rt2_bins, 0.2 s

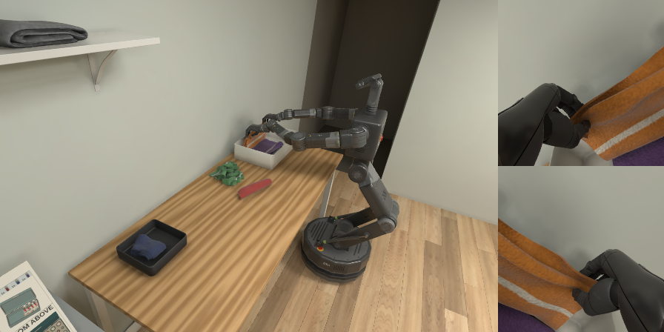R 768 -146 158, 44 0 -90, 90 0 44, 5, tips 16 42 122, 20 63 127, 3 62 126, -13 58 121, -28 56 109. L 767 103 158, 44 0 -90, -90 0 -44, 1, tips 20 -45 121, 23 -62 126, 5 -60 125, -13 -56 123, -28 -55 109. Base. Camera -156 1855 1052, 40 -77 -50, -87 -49 5

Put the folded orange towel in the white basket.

0 114 128 116 128 137 128 255 128 128 128 128 128 128 128 128 128 128 128 128 128 128 128 114 128 116 128 138 128 255 128 128 128 128 128 128 128 128 128 128 128 128 128 128 128 128 128 128
